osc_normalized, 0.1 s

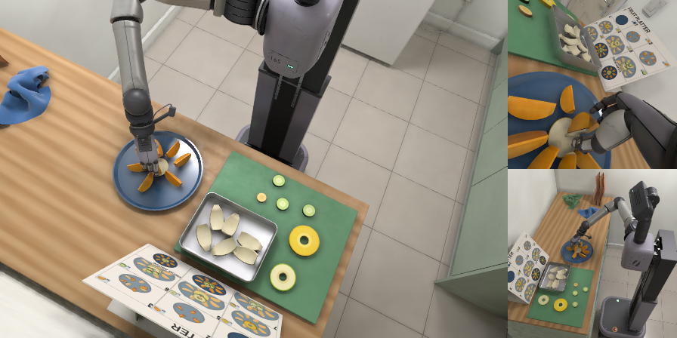R 487 -214 67, 0 0 -100, 81 59 0, 32, tips 12 9 105, 13 70 105, 5 37 63, -8 33 56. Base. Camera 800 160 1016, -42 -11 -90, -44 89 10

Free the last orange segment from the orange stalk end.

[0.000, 0.000, 0.000, 0.000, 0.000, 0.000, 0.20, 0.000, 0.000, 0.000, 0.000, 0.000, 0.000, 0.000, 0.000, 0.000, 0.000, 0.000, 0.000, 0.000, 0.000, 0.000]
